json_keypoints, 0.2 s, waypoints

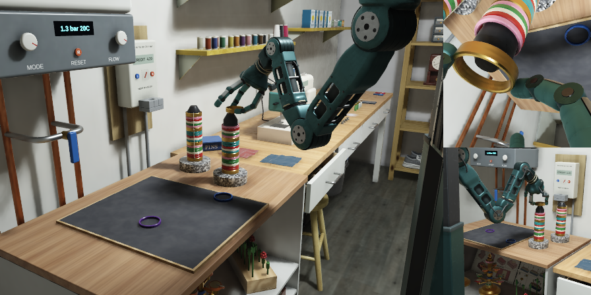R 454 -279 257, 48 13 -87, -33 94 -4, 87, tips 0 -70 153, 1 1 147, -73 42 153. Base. Camera 224 960 523, 21 -93 -30, -98 -22 0
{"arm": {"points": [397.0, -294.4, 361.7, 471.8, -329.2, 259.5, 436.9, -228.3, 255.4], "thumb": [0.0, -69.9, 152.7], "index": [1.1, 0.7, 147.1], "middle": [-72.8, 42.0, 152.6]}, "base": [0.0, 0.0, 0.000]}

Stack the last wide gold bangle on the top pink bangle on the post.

{"arm": {"points": [398.8, -295.3, 357.4, 471.7, -323.4, 255.6, 441.8, -237.1, 251.4], "thumb": [0.0, -55.1, 154.4], "index": [-6.8, -3.9, 141.2], "middle": [-72.7, 42.0, 152.6]}, "base": [-0.7, 0.0, 0.000]}
